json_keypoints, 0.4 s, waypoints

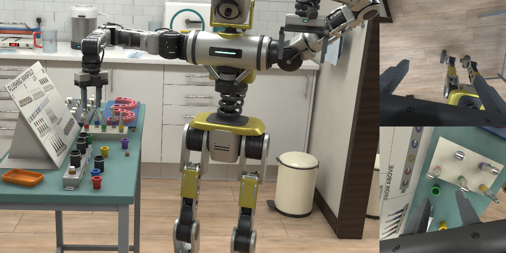R 254 -449 138, 1 0 -100, -80 60 -1, 43. L 338 272 390, 0 0 -100, 0 -100 0, 110. Base. Camera 1832 334 626, -92 -24 -30, -27 96 5
{"right": {"points": [253.3, -449.2, 258.3, 279.6, -468.1, 138.5, 229.1, -430.1, 138.1]}, "left": {"points": [337.5, 272.2, 510.0, 337.6, 207.2, 390.1, 337.5, 337.2, 390.0]}, "base": [0.0, 0.0, 0.000]}

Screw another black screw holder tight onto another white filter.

{"right": {"points": [122.8, -550.3, 249.5, 151.7, -562.2, 129.4, 93.2, -538.5, 129.5]}, "left": {"points": [337.5, 272.2, 509.5, 337.6, 207.2, 389.5, 337.5, 337.2, 389.5]}, "base": [-0.1, 0.0, 0.000]}
